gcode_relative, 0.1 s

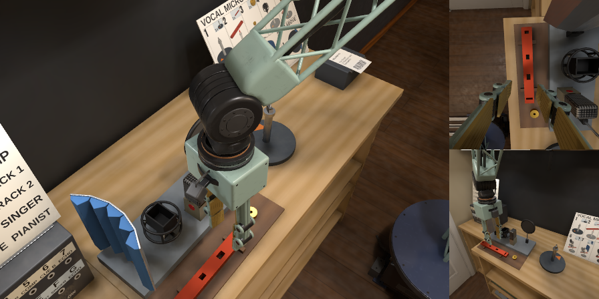R 756 566 974, -2 -1 -100, 85 -53 -1, 58. Base. Camera 639 995 1711, 19 -64 -75, -96 -29 0

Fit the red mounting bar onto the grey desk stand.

G91 G1 X6.0 Y8.2 Z-16.8 A0.1 B0.1 C2.8 S48.7
